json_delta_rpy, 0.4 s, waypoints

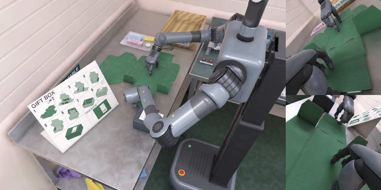R 516 -234 17, 0 1 -100, 27 96 1, 51, tips 17 -1 123, 27 89 125, 6 44 74, -13 41 66. L 517 67 16, 4 -8 -100, -39 92 -9, 30, tips 16 -14 109, 27 -77 109, 6 -44 75, -13 -40 67. Base. Camera 126 924 1099, 25 -63 -74, -93 -37 0

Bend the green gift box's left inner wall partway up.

{"right": {"position": {"x": -2.4, "y": -2.3, "z": -14.1}, "rotation": {"roll": 0.2, "pitch": 0.3, "yaw": -0.1}, "grip": 0.54, "thumb": {"thumb_x": 0.0, "thumb_y": 1.2, "thumb_z": 0.3}, "index": {"index_x": 0.9, "index_y": 4.2, "index_z": -0.2}, "middle": {"middle_x": 0.0, "middle_y": 0.0, "middle_z": 0.1}, "ring": {"ring_x": 0.0, "ring_y": 0.0, "ring_z": 0.1}}, "left": {"position": {"x": 1.4, "y": -20.7, "z": 30.2}, "rotation": {"roll": -0.2, "pitch": 0.2, "yaw": 0.1}, "grip": 0.28, "thumb": {"thumb_x": 3.2, "thumb_y": -3.3, "thumb_z": -2.5}, "index": {"index_x": 0.6, "index_y": -0.1, "index_z": 0.1}, "middle": {"middle_x": 0.0, "middle_y": -0.1, "middle_z": 0.4}, "ring": {"ring_x": 0.0, "ring_y": 0.0, "ring_z": 0.5}}}
